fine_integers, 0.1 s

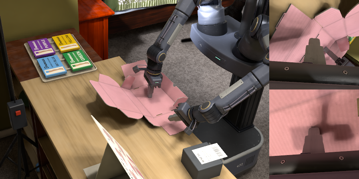R 539 23 731, 10 3 -99, -22 -98 -5, 0. L 563 240 763, 25 -74 -63, 48 -47 74, 0. Base. Camera 1367 1221 1870, -42 -68 -61, -87 50 4
53896,2319,73057,-30773,3403,-1516,0,56305,23970,76287,21335,7062,116,0,0,0,0

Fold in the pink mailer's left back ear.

53859,2283,72290,-30772,3406,-1568,17,60265,25352,75700,20597,6914,-1057,37,-3,5,-4
